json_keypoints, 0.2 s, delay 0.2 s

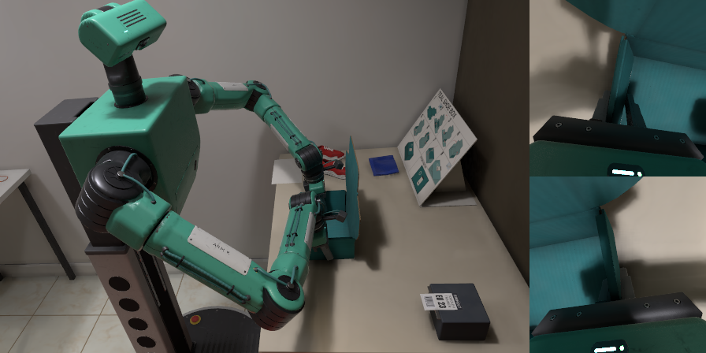R 502 63 22, 30 0 -95, 3 -100 1, 10. L 492 294 35, 21 1 -98, 4 -100 0, 27. Base. Camera 497 -858 940, -15 82 -55, 99 9 -12
{"right": {"points": [465.2, 62.7, 136.0, 501.4, 77.8, 21.7, 502.2, 48.3, 21.8]}, "left": {"points": [467.3, 292.6, 151.9, 492.9, 270.2, 34.4, 491.1, 317.4, 34.6]}, "base": [0.0, 0.0, 0.000]}

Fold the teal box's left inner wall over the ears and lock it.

{"right": {"points": [461.2, 62.6, 126.7, 500.7, 77.7, 13.5, 501.7, 49.6, 13.6]}, "left": {"points": [467.5, 301.6, 146.3, 492.4, 288.6, 28.7, 491.3, 316.9, 28.8]}, "base": [0.1, -0.1, 0.000]}
